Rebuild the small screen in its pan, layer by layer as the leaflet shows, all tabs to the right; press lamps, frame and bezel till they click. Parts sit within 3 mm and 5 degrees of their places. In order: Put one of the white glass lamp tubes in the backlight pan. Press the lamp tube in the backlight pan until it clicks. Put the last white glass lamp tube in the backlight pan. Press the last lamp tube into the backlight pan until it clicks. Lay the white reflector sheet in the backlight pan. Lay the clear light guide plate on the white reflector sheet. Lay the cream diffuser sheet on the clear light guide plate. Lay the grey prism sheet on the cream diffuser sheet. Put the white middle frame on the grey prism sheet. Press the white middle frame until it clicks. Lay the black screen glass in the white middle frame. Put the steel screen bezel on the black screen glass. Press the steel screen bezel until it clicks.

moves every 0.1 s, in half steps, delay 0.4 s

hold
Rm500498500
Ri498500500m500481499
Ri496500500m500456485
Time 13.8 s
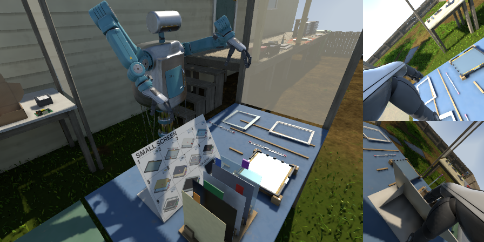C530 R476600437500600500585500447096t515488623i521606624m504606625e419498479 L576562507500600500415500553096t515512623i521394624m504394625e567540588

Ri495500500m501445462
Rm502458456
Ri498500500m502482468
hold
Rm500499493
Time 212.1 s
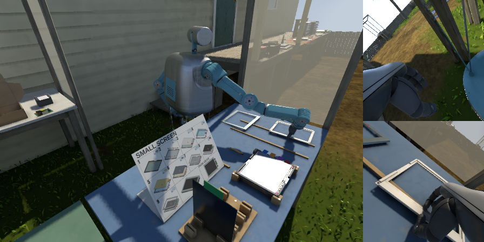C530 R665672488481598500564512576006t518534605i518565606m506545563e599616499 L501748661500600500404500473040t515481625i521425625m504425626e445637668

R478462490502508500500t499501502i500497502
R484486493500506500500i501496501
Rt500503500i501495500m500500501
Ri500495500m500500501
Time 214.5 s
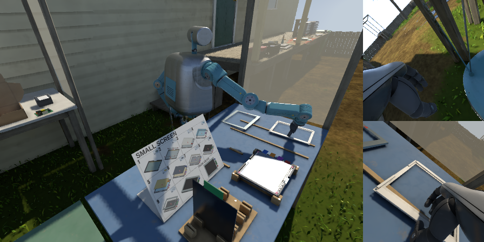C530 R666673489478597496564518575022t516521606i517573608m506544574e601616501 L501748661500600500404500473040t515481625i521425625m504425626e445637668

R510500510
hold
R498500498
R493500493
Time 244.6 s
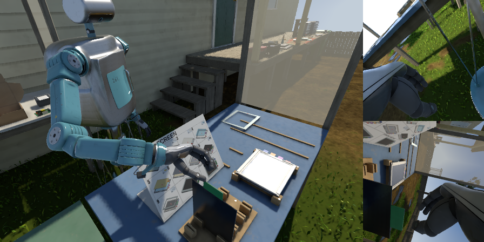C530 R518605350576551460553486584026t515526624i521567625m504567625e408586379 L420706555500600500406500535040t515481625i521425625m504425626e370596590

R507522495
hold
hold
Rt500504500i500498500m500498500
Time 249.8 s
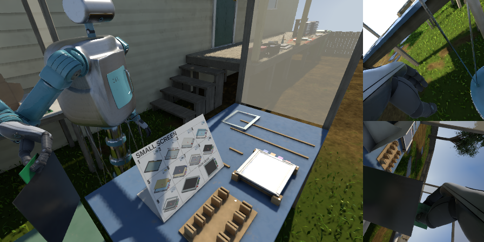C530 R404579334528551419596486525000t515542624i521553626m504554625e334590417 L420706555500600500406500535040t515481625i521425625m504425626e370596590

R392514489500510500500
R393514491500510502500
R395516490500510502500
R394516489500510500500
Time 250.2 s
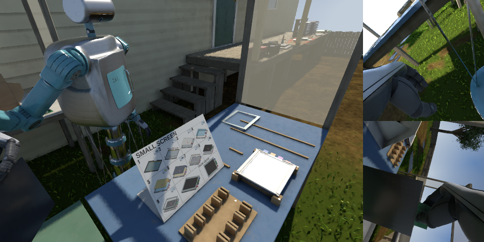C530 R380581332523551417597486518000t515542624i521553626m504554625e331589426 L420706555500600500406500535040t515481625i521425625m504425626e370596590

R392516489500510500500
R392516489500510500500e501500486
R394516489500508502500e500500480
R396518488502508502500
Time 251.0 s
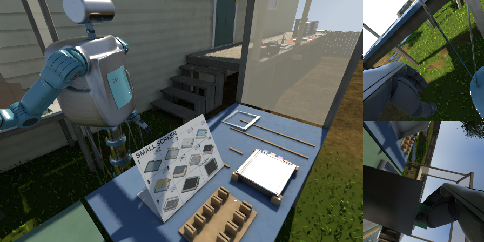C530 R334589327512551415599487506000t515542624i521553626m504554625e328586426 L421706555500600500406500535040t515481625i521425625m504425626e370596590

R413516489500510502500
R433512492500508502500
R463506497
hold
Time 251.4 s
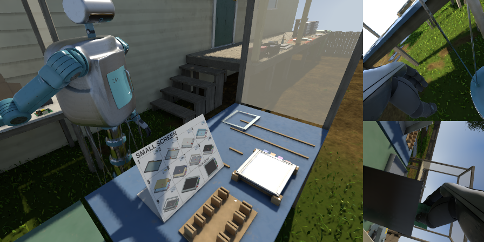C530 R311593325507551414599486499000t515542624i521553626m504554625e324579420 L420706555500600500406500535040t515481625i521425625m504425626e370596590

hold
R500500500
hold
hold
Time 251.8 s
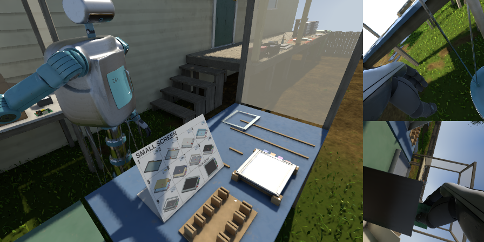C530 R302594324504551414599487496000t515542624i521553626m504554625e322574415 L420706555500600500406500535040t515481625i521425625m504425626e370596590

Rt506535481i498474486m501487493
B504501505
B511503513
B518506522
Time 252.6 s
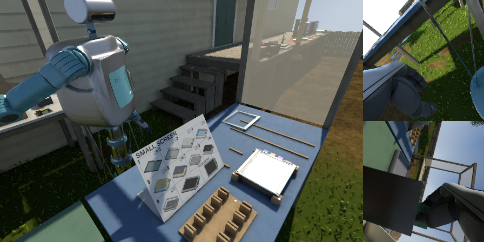C530 R313595321506551414599487500000t515542624i521553625m503554625e330574413 L422706557500600500405500532040t515481625i521425625m504425626e371596590

B549517561
B553519566
B556520570
B559521574
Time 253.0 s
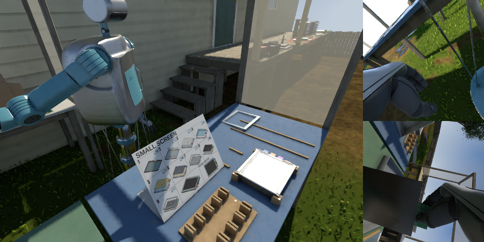C530 R356595315519551416598487514000t515542624i521553625m503554625e360574409 L431705565500600500402500517040t515481625i521425625m504425626e375596590

B561522577
B562523578
B563523578
B562523577
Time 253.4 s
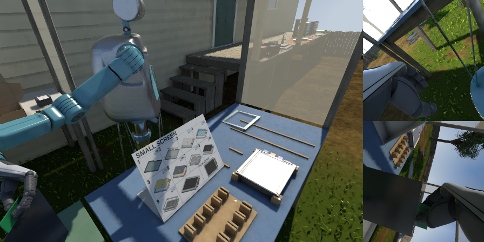C530 R422595319536551422593487535000t515542624i521553625m503554625e405574411 L440706579500600500400500496040t515481625i521425625m504425626e380596591

B560522576
B558521573
B555520569
B551518563
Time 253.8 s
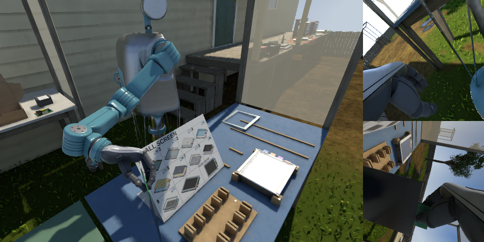C530 R493595340554551433582487556000t515542624i521553625m503553625e454574426 L448706597500600500404500471040t515481625i521425625m504425626e386596593

B546516558
B541514552
B536512544
B529509536
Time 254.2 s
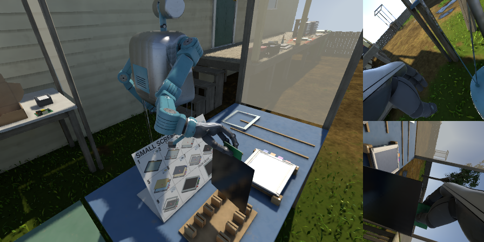C530 R550595373567551447567487573000t515542624i521553626m503553625e493574448 L450706613500600500413500451040t515481625i521425625m504425626e391596597

B522507528
B515505519
B508502509
Rt505535480i498473485
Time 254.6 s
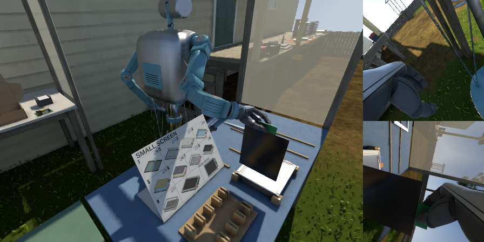C530 R583594401574551457556487582000t515542624i521553626m503553625e516574467 L450706625500600500420500439040t515481625i521425625m504425626e393596600

hold
hold
hold
hold
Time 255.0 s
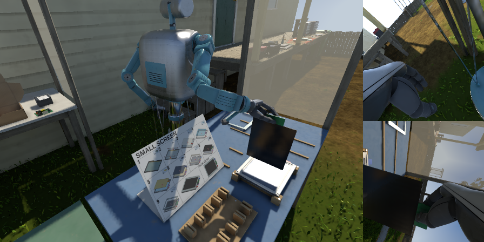C530 R590594409576551460553487584000t515542624i521553625m503553625e521574472 L449706627500600500423500437040t515481625i521425625m504425626e394596601

hold
hold
R504514501
R511530504
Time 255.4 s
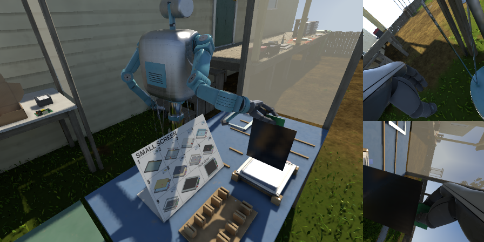C530 R590595408576551460553487584000t515542624i520553625m503553625e521574472 L449706627500600500423500437040t515481625i521425625m504425626e394596601

R513534504
R511530502
R507518503
hold
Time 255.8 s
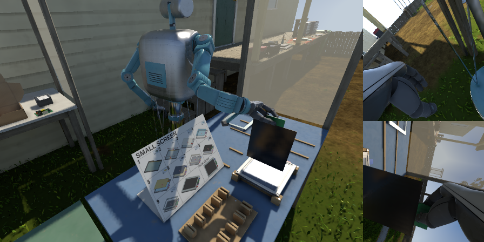C530 R591598409576551460553487584000t515542624i520553625m503553625e522575472 L449706627500600500423500437040t515481625i521425625m504425626e394596601

hold
hold
R490512490498506500500
R485526482498510498500
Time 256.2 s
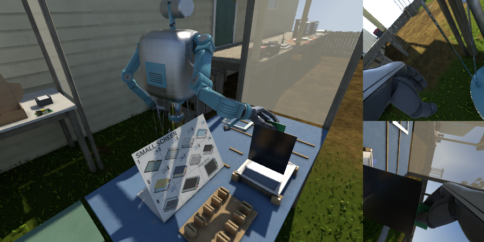C530 R593602409576551460553487584000t515542624i520553625m503553625e524577473 L449706627500600500423500437040t515481625i521425625m504425626e394596601

R487528486500508498500
R495520497
R505514507496502503500
R515510518491502508500
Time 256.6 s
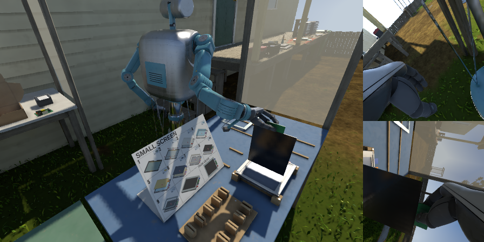C530 R591605407574551456556488582000t515542624i520553625m503553625e524577473 L449706627500600500423500437040t515481625i521425625m504425626e394596601

R532504533484500515500
R545506547478500522500
R553510556476500525500t505535481
R555516557476500525500
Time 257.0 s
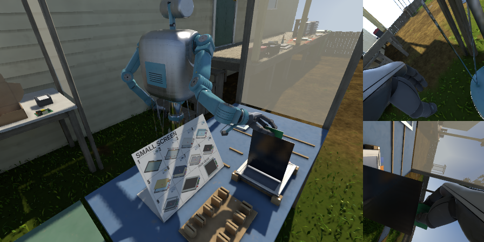C530 R592608408572551453558491581000t515542624i520553625m503553625e523580475 L449706627500600500423500437040t515481625i521425625m504425626e394596601

R555524557474498525500
R553528556474498525500
R550534552474500525500
R550540550474500525500
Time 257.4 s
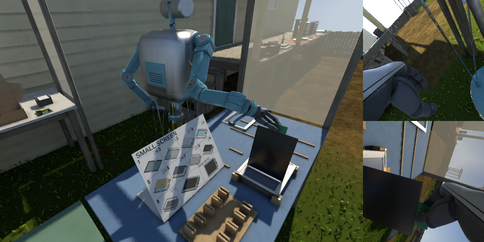C530 R602610419563554444558515580000t514542624i520553625m503553625e518586481 L449706627500600500423500437040t515481625i521425625m504425626e394596601

R547544548474500527500
R545544545476500525500
R537548538474500525500e538518505
R532552531474498525500e540520509
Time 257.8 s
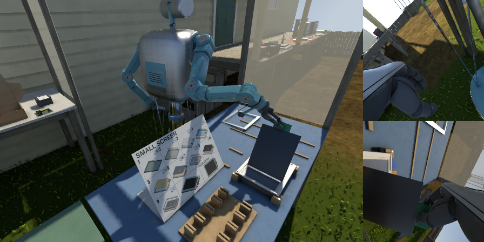C530 R613617430553552433552542574000t514542624i520552625m503554625e519587482 L449706627500600500423500437040t515481625i521425625m504425626e394596601

R527556526474498525500
R520558521474500527500
R515560518474500527500
R513564514474500525500
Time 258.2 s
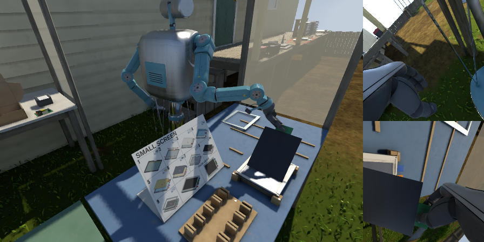C530 R621627438544548424542564564000t514542624i520552625m503554625e526591483 L449706627500600500423500437040t515481625i521425625m504425626e394596601

R510566510474500525500
R507568507474500525500
R503570504476500525500e543520527
R498570502476500525500e544520531
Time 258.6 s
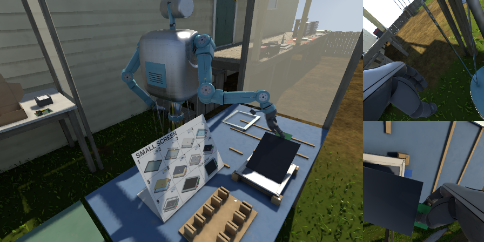C530 R625640442535539415528582550000t514542624i520552625m503554625e535594485 L449706627500600500423500437040t515481625i521425625m504425626e394596601

R498558500480500522500
R498544498485500517500
R498524498491500508500
hold
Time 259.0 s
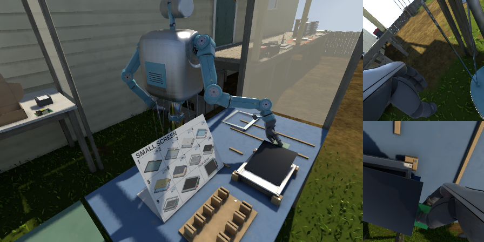C530 R625654442529528408511594532000t514542624i520552625m503554625e545598491 L449706627500600500423500437040t515481625i521425625m504425626e394596601

hold
hold
R500506500500500502500
R500512502497500505500
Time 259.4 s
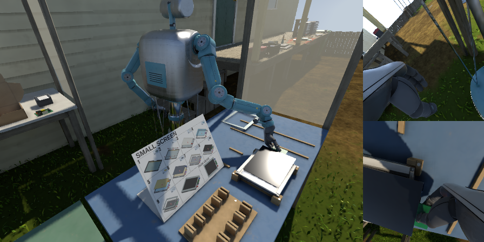C530 R625660442527523406504597525000t514542624i520552625m503554625e549599493 L449706627500600500423500437040t515481625i521425625m504425626e394596601

R500514502495500505500
R502512502497500505500
R502512502497500505500
R500512502496500503500t504527487i499479489m502490494
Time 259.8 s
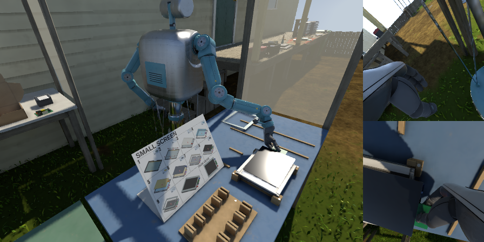C530 R625661442527522406502597524000t514542624i520552625m503554625e550600494 L449706627500600500423500437040t515481625i521425625m504425626e394596601

Rt501510496i500493497m501496498
R498504500500500502500t500499500i500501500m500501500
Rt500499500i500501500m499501500
Rt500499500i499502500m499502500
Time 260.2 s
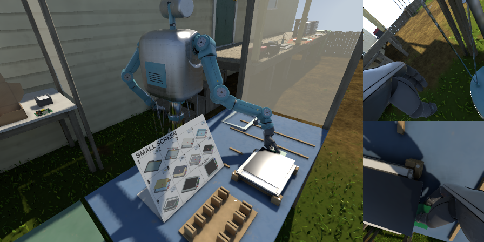C530 R625664442526520406500598521000t514542624i520552625m503554625e553600495 L449706627500600500423500437040t515481625i521425625m504425626e394596601

Rt500499500i500502500m500502500
Rt500495499i500505500m500505500
Rt501495499i501506500m501503500
Ri501506500
Rt501499500m501500500
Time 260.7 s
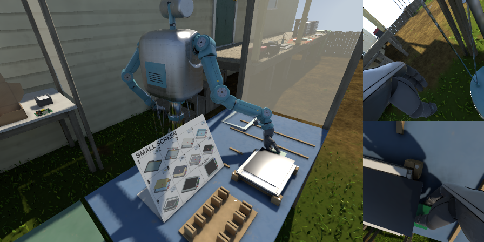C530 R625664442526520406499598521001t514539625i520554625m502556625e554600496 L449706627500600500423500437040t515481625i521425625m504425626e394596601

R502500502i501502500
R510500510i500499500
R522498520i500498500
R527498526
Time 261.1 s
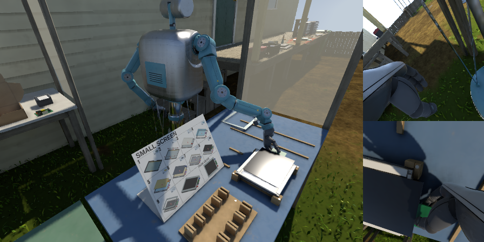C530 R625664442526520406499598521011t515534624i521560625m503559625e553600496 L449706627500600500423500437040t515481625i521425625m504425626e394596601

R527498526
R524492520
R521486513
R508486501
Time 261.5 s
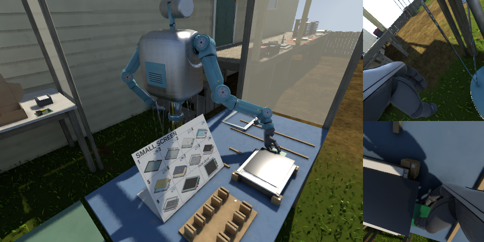C530 R628664445526520406499598521010t515535624i521560625m504559625e557600497 L449706627500600500423500437040t515481625i521425625m504425626e394596601

R497492492
R489496486
R487498484
R485500484
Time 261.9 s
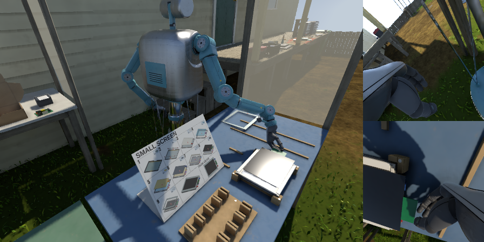C530 R632662449526520406499598521010t515535624i521559625m504559625e559600498 L449706627500600500423500437040t515481625i521425625m504425626e394596601

R485500484
R485500484i500499500
R485500484
R488502488
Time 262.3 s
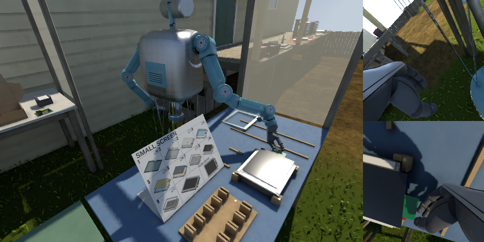C530 R630661446526520406499598521010t515535624i521559625m504559625e557600496 L449706627500600500423500437040t515481625i521425625m504425626e394596601

R490502490
R493502495
R498500500
R507492507
